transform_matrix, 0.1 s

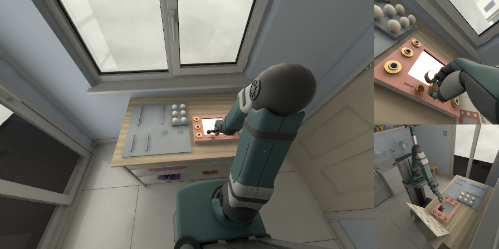R 463 -65 848, 0 0 -100, 98 -20 0, 14, tips 15 33 124, 21 62 125, 4 62 125. Base. Head -5 52. Camera 15 166 1528, 61 -6 -79, -9 -100 0
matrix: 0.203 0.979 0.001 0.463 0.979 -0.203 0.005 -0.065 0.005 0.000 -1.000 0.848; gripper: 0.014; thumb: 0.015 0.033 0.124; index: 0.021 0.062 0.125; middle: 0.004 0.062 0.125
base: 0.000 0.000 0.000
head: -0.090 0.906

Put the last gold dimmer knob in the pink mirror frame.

matrix: 0.296 0.955 0.000 0.457 0.955 -0.296 -0.004 -0.108 -0.004 0.001 -1.000 0.834; gripper: 0.000; thumb: 0.016 0.045 0.120; index: 0.021 0.055 0.122; middle: 0.004 0.057 0.123
base: 0.000 0.000 -0.001
